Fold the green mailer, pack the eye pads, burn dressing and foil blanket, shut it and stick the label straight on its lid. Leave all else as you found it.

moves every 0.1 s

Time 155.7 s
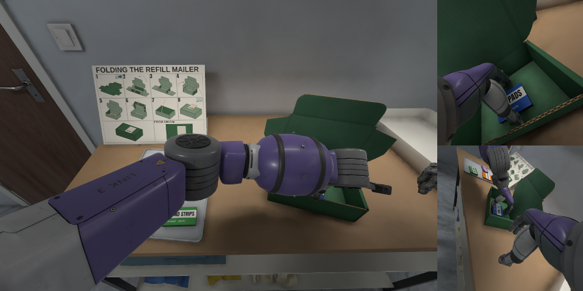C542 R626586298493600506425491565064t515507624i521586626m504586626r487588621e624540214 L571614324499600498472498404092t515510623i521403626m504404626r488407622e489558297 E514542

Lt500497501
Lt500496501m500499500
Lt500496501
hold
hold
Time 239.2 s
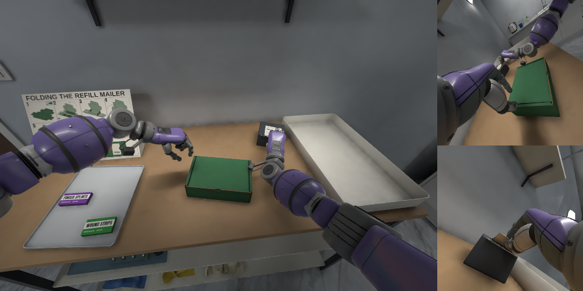C542 R559621394525548584511412546000t516543623i521553625m504553625r488550621e566588279 L469609352525596509409526467014t515474624i515434625m506457574r490460566e402560278 E500542

R498473486
R495467486e523500488
R493465482e526499486
R490466473e528502480
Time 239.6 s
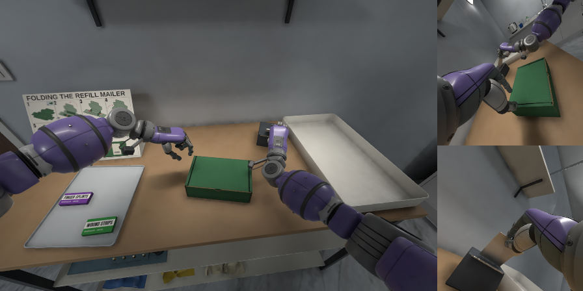C542 R557607388528541587508409541000t516543623i521553625m504553625r488550621e576589274 L469609353525596509409526467014t515474624i515434625m506457574r490460566e402560278 E500542

R489470467e525504478
R491482476
R497493491
hold
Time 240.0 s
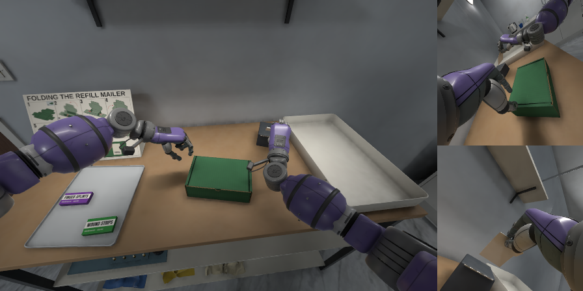C542 R554601380528541587507409541000t516543623i521553625m504553625r488550621e583590269 L469609353525596509409526467014t515474624i515434625m506457574r490460566e402560278 E500542

hold
R483504485500499500500 L513504511499498500500
R467507469500497500500 L526507521499496501500e525500520
R459510460500496500500 L534509527500495501500e532501524
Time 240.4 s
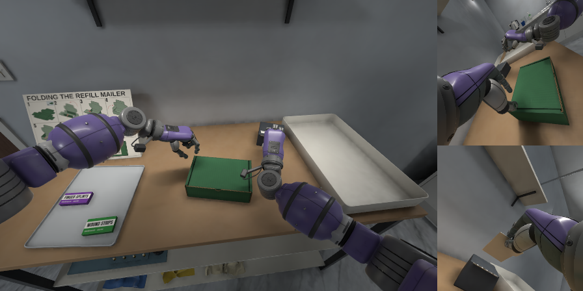C542 R546602372525541588506409541000t516543623i521553625m504553625r488550621e582592266 L476611358524597509410525464014t515474624i515434625m506457574r490460566e407560282 E500542

R460508460500496500500 L532508526500495501500e532501521
R460509461499496500500 L520506516500497500500
R460507461500496499500 L507502507
R459508460500496499500
